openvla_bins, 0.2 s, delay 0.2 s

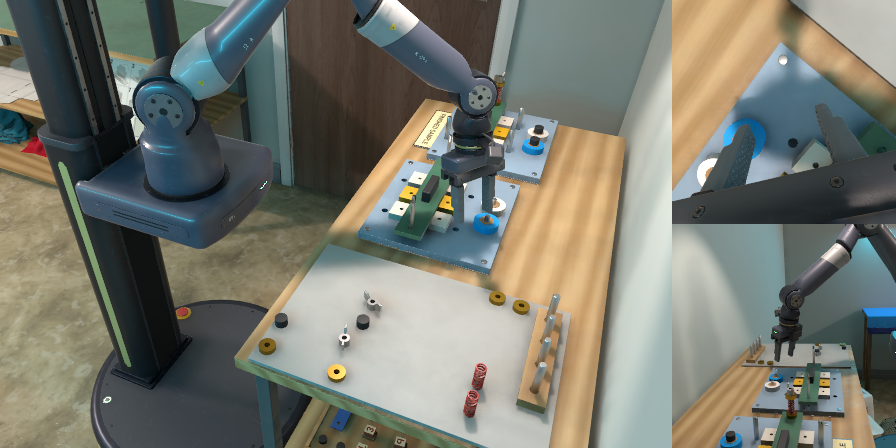R 257 -26 1098, 11 89 44, -86 30 -40, 58. Base. Camera 1531, 1 -79 -62

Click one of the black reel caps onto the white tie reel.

102 146 110 134 117 125 135 128 128 128
